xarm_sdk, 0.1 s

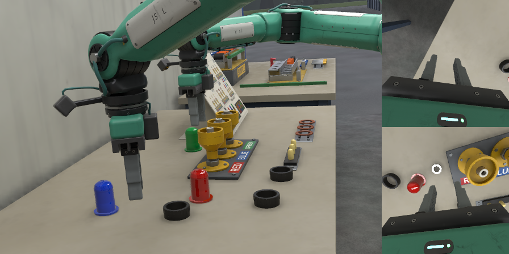R 642 -107 171, -1 0 -100, -9 -100 0, 37. L 603 407 181, 0 0 -100, 36 -93 0, 34. Base. Camera 297 1076 442, 29 -93 -23, -96 -28 -8
right.set_servo_cartesian([641.5, -106.6, 171.2, -179.8, 0.3, -5.1])
right.set_gripper_position(289)
left.set_servo_cartesian([603.2, 406.7, 180.8, -179.7, 0.0, 21.0])
left.set_gripper_position(264)
base.move(0.0, 0.0, 0.0)

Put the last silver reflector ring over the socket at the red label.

right.set_servo_cartesian([641.8, -82.7, 122.3, -179.9, 0.4, -2.1])
left.set_servo_cartesian([603.2, 406.4, 180.9, -179.7, 0.0, 21.0])
